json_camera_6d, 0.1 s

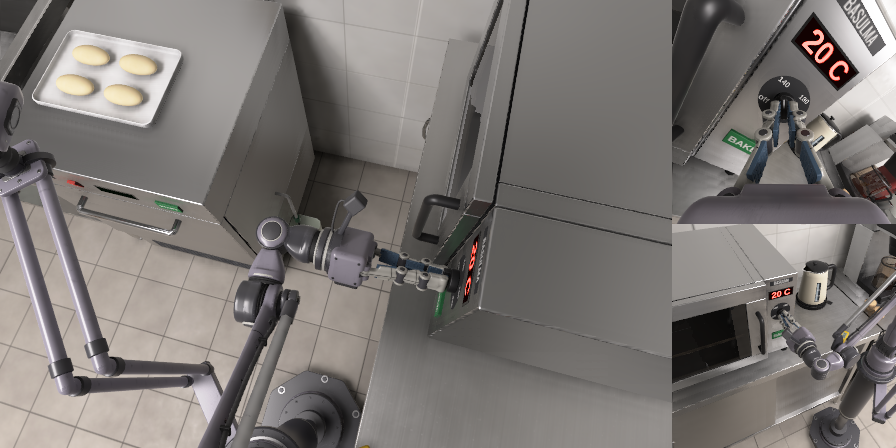R 138 74 614, 96 24 -13, -23 49 -84, 9. Camera 1765, -5 -33 -94
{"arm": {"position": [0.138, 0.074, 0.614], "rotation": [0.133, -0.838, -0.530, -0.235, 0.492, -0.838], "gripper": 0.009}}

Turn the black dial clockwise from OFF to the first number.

{"arm": {"position": [0.137, 0.075, 0.614], "rotation": [0.133, -0.838, -0.529, -0.235, 0.492, -0.838], "gripper": 0.029}}
